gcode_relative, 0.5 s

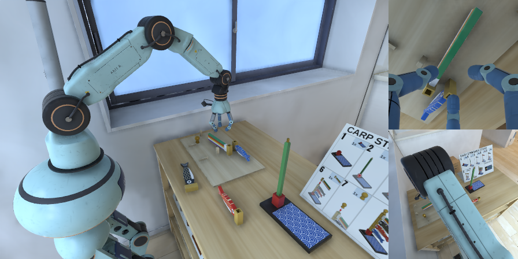R 575 126 122, 0 1 -100, 99 17 0, 44, tips 0 -30 147, 26 15 147, -26 15 147. Base. Camera 140 -685 606, 30 83 -47, 93 -37 -7

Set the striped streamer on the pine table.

G91 G1 X-1.9 Y-1.8 Z-14.2 A0.0 B0.0 C-0.8 S44.2
